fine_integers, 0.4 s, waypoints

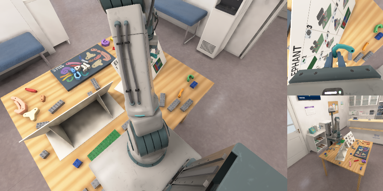R 394 -324 241, 0 0 -100, -76 -65 0, 14. Base. Head -44 58. Camera -27 102 788, 38 -37 -85, -69 -72 0
39415,-32354,24119,28543,-13033,-22,1403,0,0,0,-7664,10131

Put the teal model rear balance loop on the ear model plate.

47136,-26866,30965,30460,-7422,0,747,-13,0,-3,-7662,10130
